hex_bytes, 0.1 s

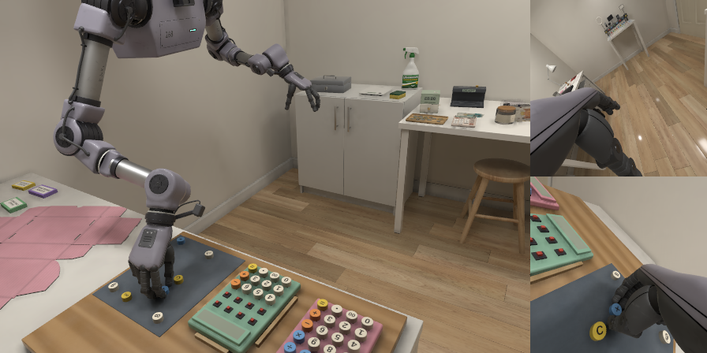R -266 551 648, 0 100 0, -28 0 -96, 21, tips 15 29 125, 22 64 125, 5 64 125, -11 40 66, -27 38 60. L 112 386 1453, 0 100 0, -92 0 40, 96, tips 15 12 123, 26 -105 124, 5 -106 125, -16 -106 122, -40 -102 103. Base. Camera 588, -3 42 91, 100 8 0

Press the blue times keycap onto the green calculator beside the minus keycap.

800800800800800800E167FE8148017FE7E88008007E5800800800800800800800800800800800800800000800800800800800800800800800800800800800800800800800800
